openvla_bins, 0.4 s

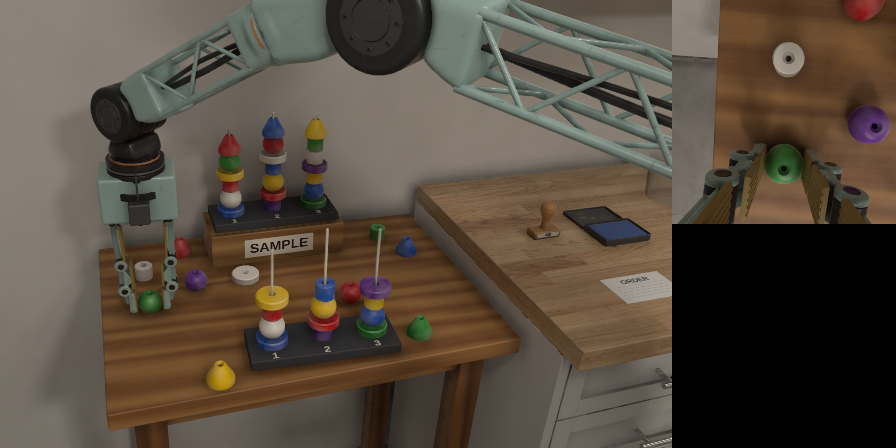R -326 123 1186, -4 88 47, 97 -8 24, 42. Base. Camera 720, 5 -88 -47

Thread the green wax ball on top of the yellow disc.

131 119 122 128 128 128 52 128 128 128
